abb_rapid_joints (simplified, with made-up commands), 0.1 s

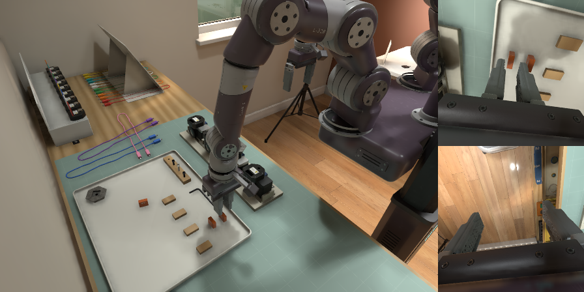R joints -39 13 27 99 0 41 39, 347 45 220, 0 0 -100, 0 100 0, 94. L joints 74 33 33 104 2 12 -74, 152 507 60, 0 -1 -100, -3 100 -1, 22. Torso joints 772. Base. Camera -246 797 657, 65 -45 -62, -57 -82 0
T_ROB_R: MoveAbsJ [-38.9,13.2,27.5,98.7,0.1,40.6,38.8], v10, fine, tool0;
T_ROB_R: g_MoveTo 94.0;
T_ROB_L: MoveAbsJ [74.1,32.7,32.5,103.5,1.5,11.7,-74.1], v10, fine, tool0;
T_ROB_L: g_MoveTo 21.5;
Set_torso [771.7];
Set_base [0.0,0.0,0.0];

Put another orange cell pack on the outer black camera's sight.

T_ROB_R: MoveAbsJ [-38.8,13.2,27.5,98.7,0.1,40.6,38.8], v10, fine, tool0;
T_ROB_L: MoveAbsJ [73.9,33.5,32.9,103.1,0.6,10.5,-73.0], v60, fine, tool0;
Set_base [-0.1,0.0,0.0];
